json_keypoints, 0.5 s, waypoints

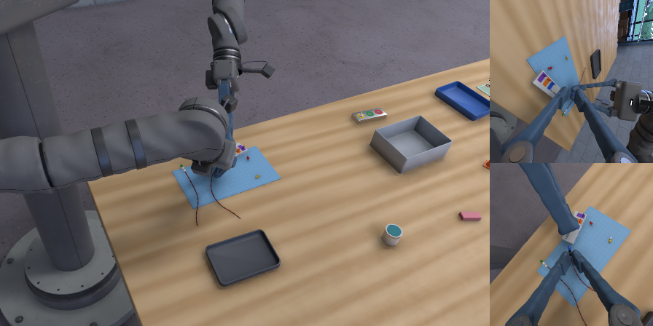R 526 72 28, -19 48 -86, 95 30 -4, 4. L 513 134 62, 46 -65 -61, 18 -60 78, 13. Camera 877 -471 683, -33 64 -70, 84 53 9
{"right": {"points": [549.0, 14.1, 131.2, 514.7, 67.9, 28.9, 537.5, 75.1, 27.8]}, "left": {"points": [457.6, 212.1, 134.5, 515.7, 124.5, 74.4, 509.6, 144.4, 48.7]}}

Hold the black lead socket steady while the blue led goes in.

{"right": {"points": [533.2, 54.6, 143.2, 513.5, 72.0, 25.5, 535.6, 78.3, 25.0]}, "left": {"points": [443.9, 282.4, 150.7, 508.6, 195.2, 90.6, 488.1, 234.9, 44.8]}}
